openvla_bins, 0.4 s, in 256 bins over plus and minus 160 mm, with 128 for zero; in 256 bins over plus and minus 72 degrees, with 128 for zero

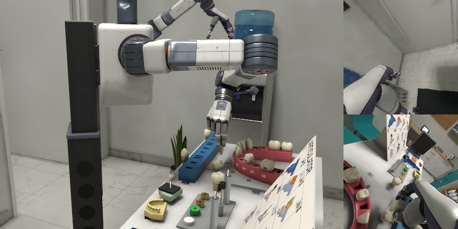R 177 90 1201, -2 96 27, -33 25 -91, 26, tips 15 26 124, 24 66 126, 7 67 125, -10 41 58, -21 40 53. L 232 -377 1654, -2 96 27, -98 4 -21, 96, tips 15 12 123, 21 -106 124, 4 -106 125, -13 -107 122, -28 -104 102. Base. Camera 534, 2 -96 -27

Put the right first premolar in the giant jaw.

186 91 163 129 104 122 30 128 128 128 128 128 128 128 128 128 128 129 127 128 129 127 128 128 128 128 128 128 255 128 128 128 128 128 128 128 128 128 128 128 128 128 128 128 128 128 128
